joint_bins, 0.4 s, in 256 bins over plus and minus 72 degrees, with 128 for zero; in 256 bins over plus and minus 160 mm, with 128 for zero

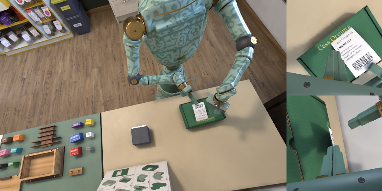R joints 25 25 -78 102 -27 -71 23, 438 -32 130, 93 23 -29, 30 -3 95, 0. L joints 65 12 -75 70 88 -87 23, 533 12 164, 15 -22 -96, -84 -55 -1, 0. Torso joints 486. Base. Camera 691 -310 1061, -43 -3 -90, 33 93 -19

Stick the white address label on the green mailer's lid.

125 126 126 121 121 130 135 3 118 120 126 119 109 149 129 0 128 128 128 128
